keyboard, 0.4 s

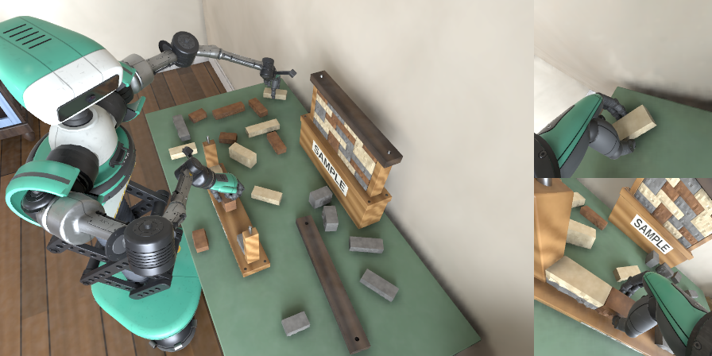R -135 968 707, -1 100 0, 92 1 38, 38, tips 13 20 124, 23 73 125, 6 73 125, -10 42 56, -22 42 51. L 33 1016 1325, 0 100 1, -18 1 -98, 41, tips 15 -17 125, 24 -73 126, 6 -74 126, -10 -40 66, -21 -39 59. Base. Camera 1837, 0 78 63, 100 0 0

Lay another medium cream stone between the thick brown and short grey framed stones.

R> f1 x15 thumb 0 -9 4 index 1 5 2 middle 0 4 2 L> r3 s1 x18 thumb 4 -35 -13 index -2 18 -5 middle -1 18 -8 ring 0 0 -4 little 1 0 -4
